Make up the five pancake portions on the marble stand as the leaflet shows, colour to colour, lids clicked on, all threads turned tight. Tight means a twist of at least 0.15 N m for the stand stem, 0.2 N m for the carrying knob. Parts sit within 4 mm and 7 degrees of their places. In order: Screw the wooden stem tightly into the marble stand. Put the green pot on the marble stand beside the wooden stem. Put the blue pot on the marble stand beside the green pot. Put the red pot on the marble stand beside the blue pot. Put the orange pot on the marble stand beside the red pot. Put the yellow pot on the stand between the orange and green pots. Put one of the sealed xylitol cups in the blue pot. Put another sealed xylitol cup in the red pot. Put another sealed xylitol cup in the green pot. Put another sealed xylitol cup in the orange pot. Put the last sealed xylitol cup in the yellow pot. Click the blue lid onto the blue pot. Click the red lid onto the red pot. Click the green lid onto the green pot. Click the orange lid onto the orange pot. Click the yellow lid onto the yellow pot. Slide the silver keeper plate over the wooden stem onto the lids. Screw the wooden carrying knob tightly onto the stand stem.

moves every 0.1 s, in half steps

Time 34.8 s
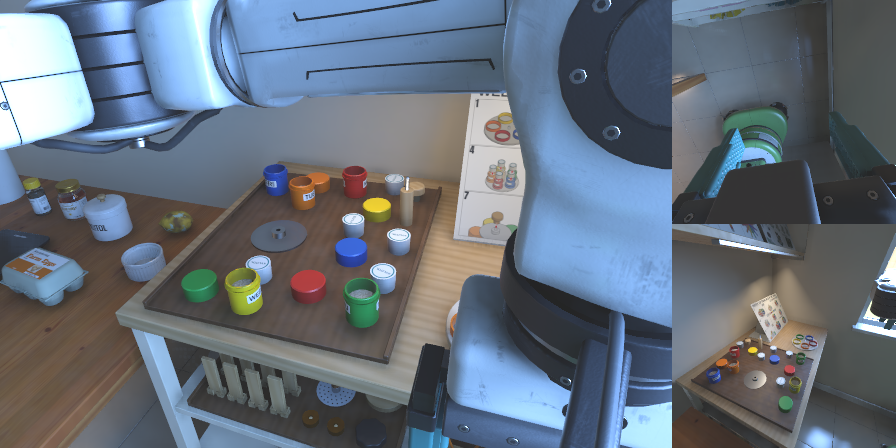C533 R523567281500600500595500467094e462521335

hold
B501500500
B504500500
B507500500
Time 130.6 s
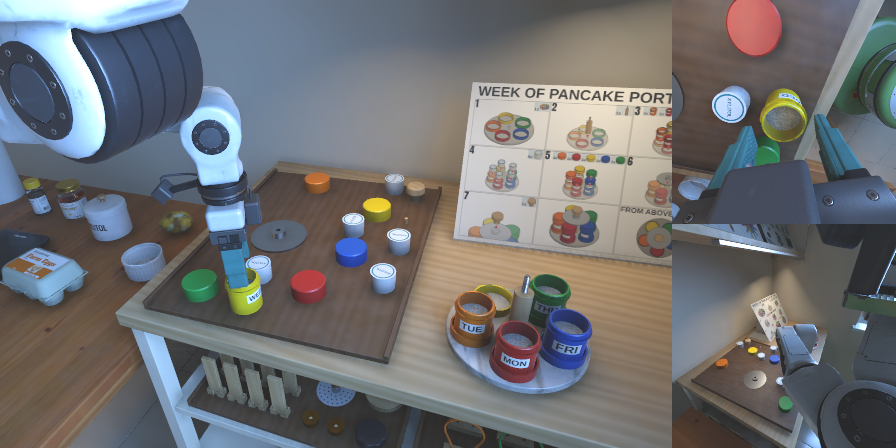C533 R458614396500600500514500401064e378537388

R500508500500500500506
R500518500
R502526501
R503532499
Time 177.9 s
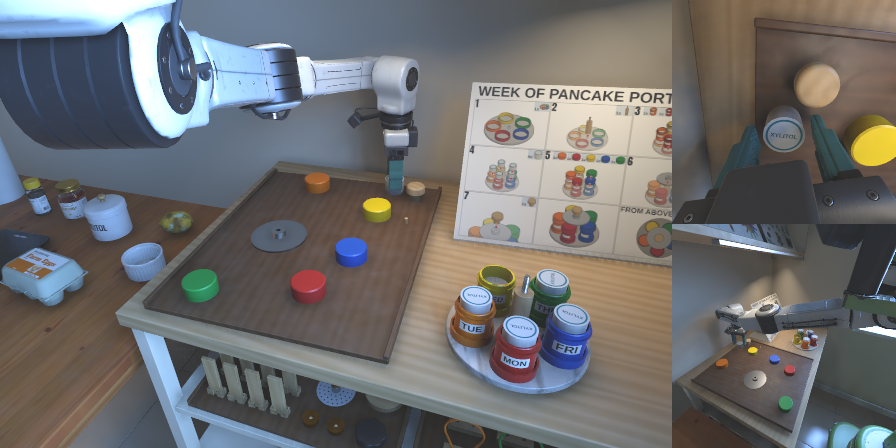C533 R528626487500600500495500400056e473549428

hold
R500500500
hold
hold
hold
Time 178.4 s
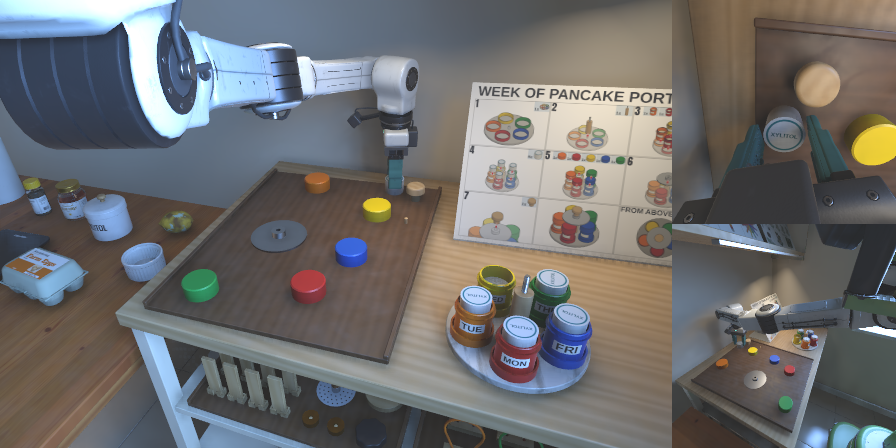C533 R528626487500600500494500400044e473549428

hold
R500498500
R500490500
R501478498500500500493
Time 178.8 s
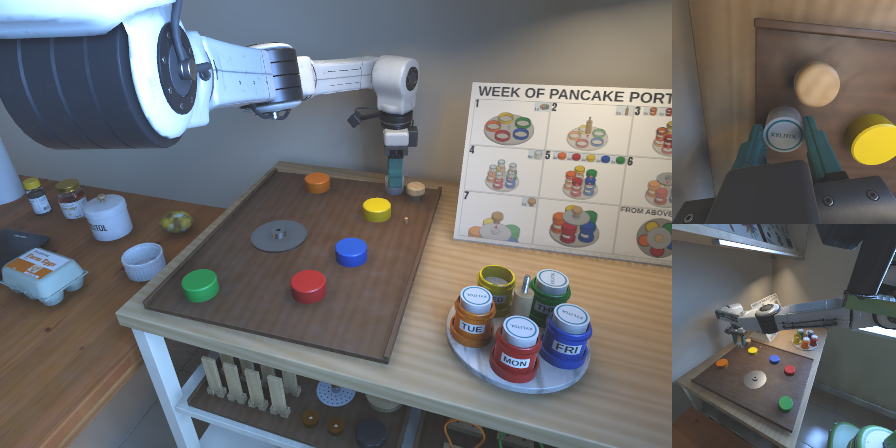C533 R528625487500600500494500400042e473549428

R501456494500500500504
R505434484e469470512
R509426461e458468515
R518432436e453472512
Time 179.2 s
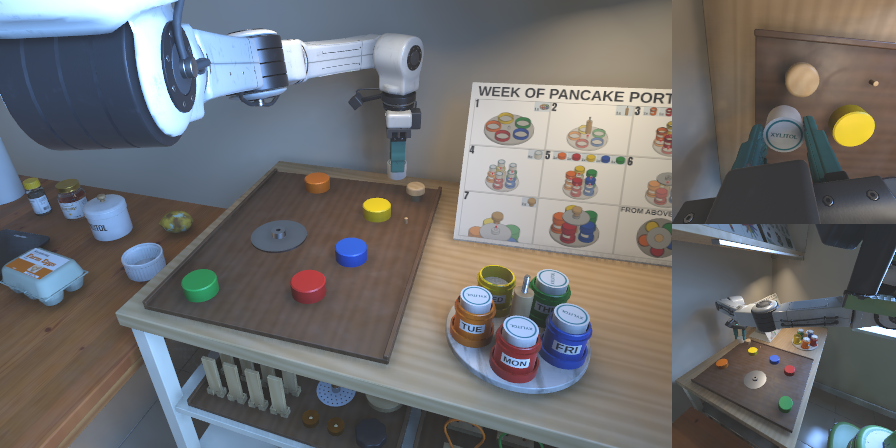C533 R530613484500600501494501400042e467544430

R525456412
R530478399
R532494393
R532498393e488510497
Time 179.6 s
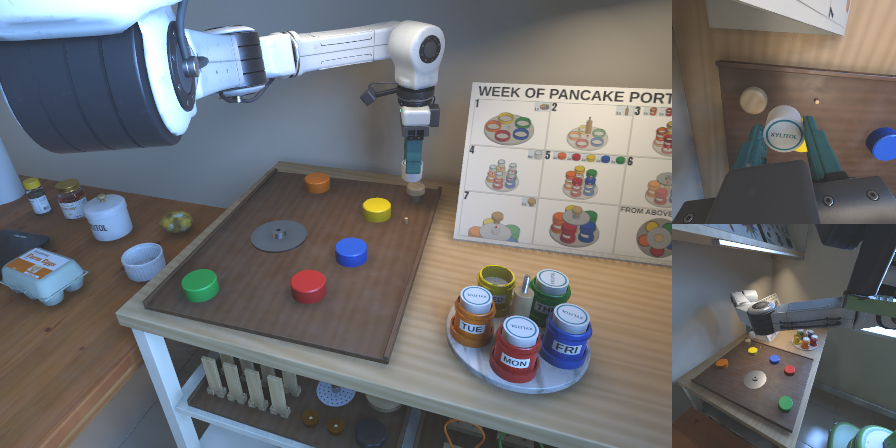C533 R535607464500600501494501400041e459544431

R533500391e499510497
R533500391e507512497
R533502391e514514497
R533502391e521512496
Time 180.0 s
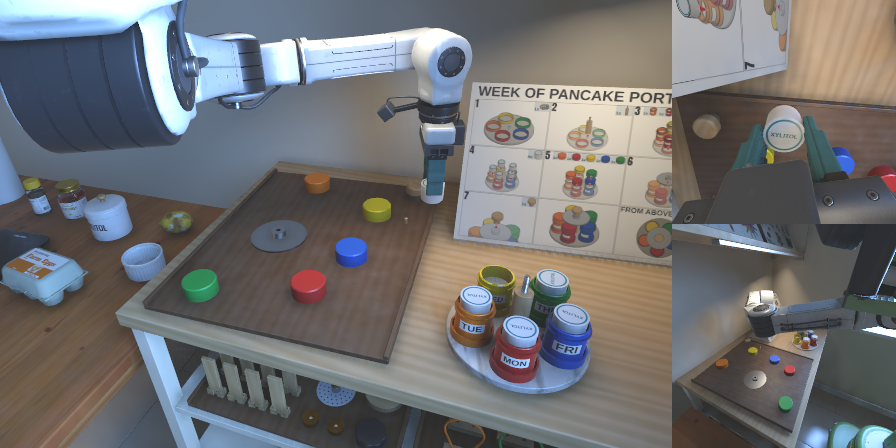C533 R542607441500600501494501400041e460546431

R533500391e526512495
R532500393e534512495
R532500393e539514493
R532500393e546514490
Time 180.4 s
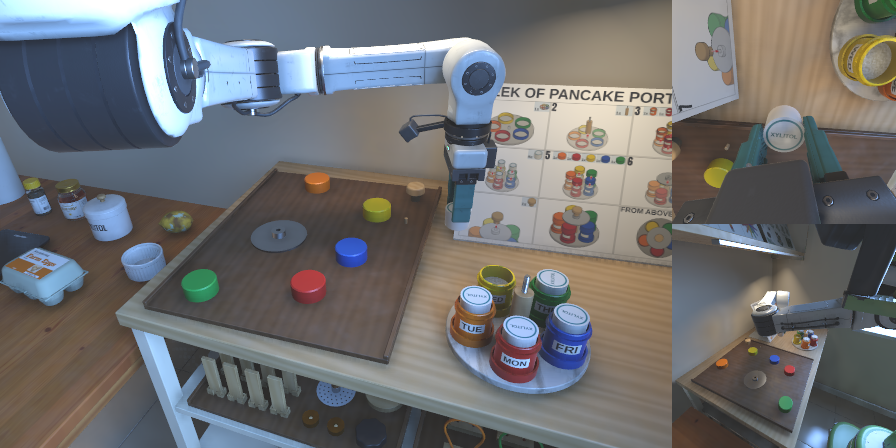C533 R549607418500600500494500400041e467548429

R532498393e551512489
R530500396e555512486
R526502411e550512486
R522502429e542506488
